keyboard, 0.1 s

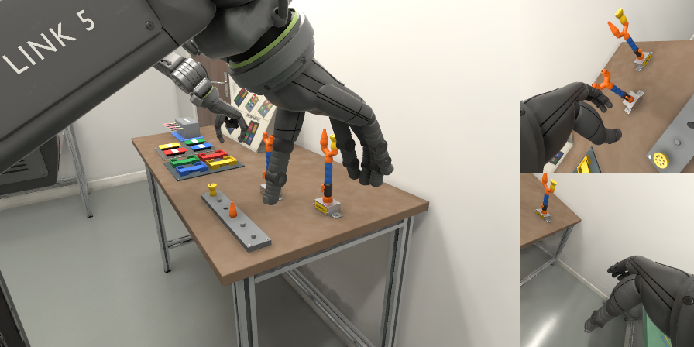R 49 127 292, 0 100 0, 89 0 45, 81, tips 13 -10 103, 18 89 104, 3 89 105, -11 90 102, -24 88 86. L -93 255 918, -2 100 9, -97 0 -24, 39, tips 12 -14 104, 20 -65 106, 5 -65 106, -9 -33 54, -19 -34 49. Base. Camera 439, -2 37 93, 100 4 0

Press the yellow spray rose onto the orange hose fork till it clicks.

L> a12 f18 s1 k1 e2 x1
